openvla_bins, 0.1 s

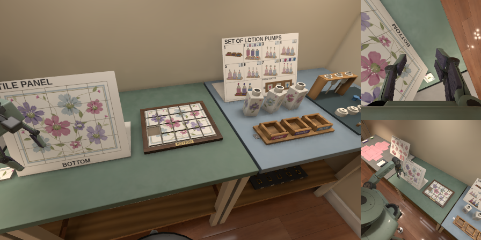R -408 86 444, 1 73 68, -34 64 -69, 62. Base. Camera 511, 0 -74 -68

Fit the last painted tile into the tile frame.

107 134 128 128 119 120 131 128 128 128
